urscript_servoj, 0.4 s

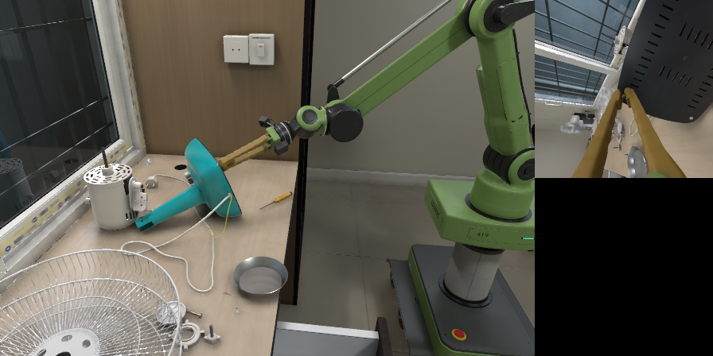R joints 74 27 126 41 24 -164, 372 -875 180, 50 -81 -31, -59 -6 -81, 3. Torso joints 14. Camera 1252 -644 606, -88 -12 -46, -13 99 0
servoj([1.2835, 0.4723, 2.2052, 0.7091, 0.4113, -2.8662])
rq_move(246)
set_torso([0.014])

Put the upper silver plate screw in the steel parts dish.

servoj([1.2846, 0.4665, 2.2053, 0.7093, 0.4109, -2.8724])
rq_move(255)
